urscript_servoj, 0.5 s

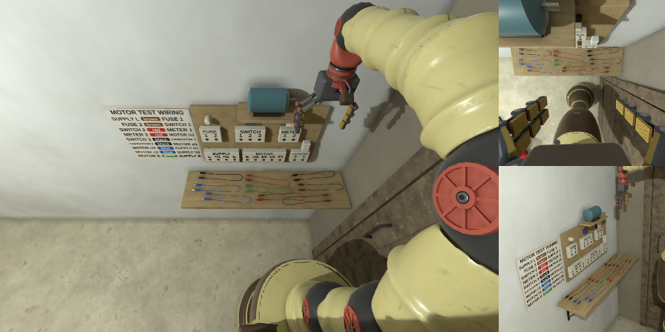R joints 6 -4 14 92 0 78 -6, 506 -52 594, 0 0 -100, 0 -100 0, 132. Torso joints 409. Base. Camera 49 188 1031, 59 -3 -81, -4 -100 0
servoj([0.1123, -0.0755, 0.2416, 1.6102, 0.0002, 1.3630, -0.1123])
rq_move(0)
set_torso([0.409])
set_base([0.000, 0.000, 0.0000])

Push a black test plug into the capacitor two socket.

servoj([0.0633, -0.1444, 0.2558, 1.6806, -0.0012, 1.3281, -0.0633])
rq_move(77)
